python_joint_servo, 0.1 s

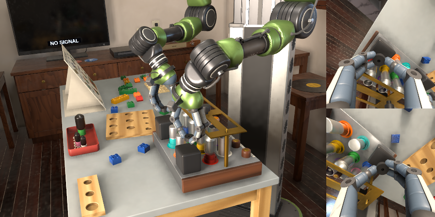R joints 8 -15 106 40 -96 84, 359 -192 158, 0 0 -100, 1 -100 0, 16, tips 0 -15 145, 12 18 147, -12 19 146. L joints -21 16 72 40 -80 98, 516 -24 159, 0 0 -100, -16 -99 0, 18, tips 0 16 144, 12 -19 146, -12 -18 146. Torso joints 824. Base. Camera 1225 349 570, -78 -50 -38, -52 85 -6
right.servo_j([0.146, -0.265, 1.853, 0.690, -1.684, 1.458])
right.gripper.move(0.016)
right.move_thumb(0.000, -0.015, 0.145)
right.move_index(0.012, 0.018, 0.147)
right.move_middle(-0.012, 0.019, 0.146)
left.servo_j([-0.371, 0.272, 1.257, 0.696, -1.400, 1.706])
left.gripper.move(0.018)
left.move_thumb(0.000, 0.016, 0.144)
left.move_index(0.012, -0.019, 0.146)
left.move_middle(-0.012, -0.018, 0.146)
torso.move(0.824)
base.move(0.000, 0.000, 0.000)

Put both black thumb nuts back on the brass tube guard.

right.servo_j([0.104, -0.303, 1.978, 0.689, -1.836, 1.411])
right.gripper.move(0.001)
right.move_thumb(0.000, 0.000, 0.138)
right.move_index(0.012, 0.003, 0.142)
right.move_middle(-0.012, 0.006, 0.142)
left.servo_j([-0.346, 0.166, 1.492, 0.657, -1.401, 1.914])
left.gripper.move(0.003)
left.move_thumb(0.000, 0.002, 0.138)
left.move_index(0.012, -0.005, 0.142)
left.move_middle(-0.012, -0.006, 0.142)
